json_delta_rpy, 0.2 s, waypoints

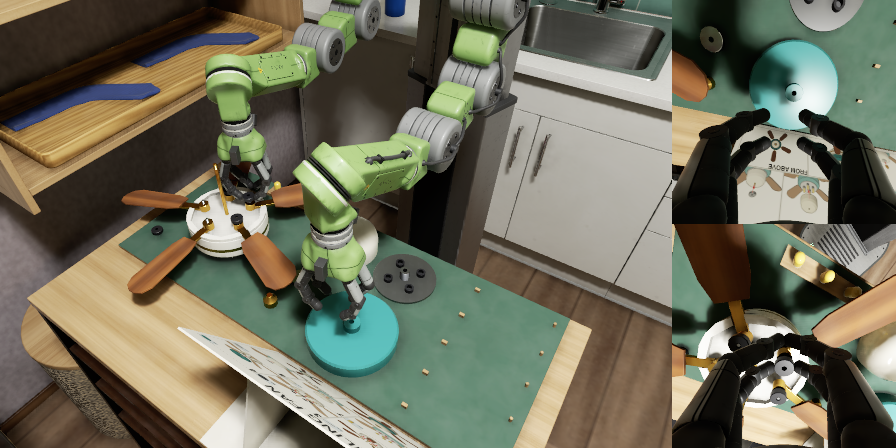R 496 -13 119, -1 0 -100, -72 69 0, 0, tips 19 -5 146, 18 7 146, -18 18 146, -18 -18 146. L 535 349 139, 0 0 -100, -50 87 0, 31, tips 19 23 146, 18 -24 147, -18 -23 146, -18 24 147. Base. Camera 812 760 786, -41 -59 -69, -81 59 -3

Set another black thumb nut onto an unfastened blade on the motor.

{"right": {"position": {"x": -0.4, "y": -0.1, "z": -0.6}, "rotation": {"roll": -0.1, "pitch": 0.1, "yaw": 0.0}, "thumb": {"thumb_x": 0.0, "thumb_y": 2.2, "thumb_z": -1.4}, "index": {"index_x": 0.0, "index_y": -3.3, "index_z": -1.9}, "middle": {"middle_x": 0.0, "middle_y": -5.1, "middle_z": -1.7}, "ring": {"ring_x": 0.0, "ring_y": 5.1, "ring_z": -1.7}}, "left": {"position": {"x": -0.2, "y": 0.0, "z": -0.5}, "rotation": {"roll": 0.1, "pitch": 0.0, "yaw": 0.0}, "index": {"index_x": 0.0, "index_y": 0.1, "index_z": 0.1}, "middle": {"middle_x": 0.0, "middle_y": -0.3, "middle_z": 0.1}, "ring": {"ring_x": 0.0, "ring_y": -0.3, "ring_z": -0.7}}, "base": {"forward": 0.0, "left": -0.1, "turn_left": 0.0}}
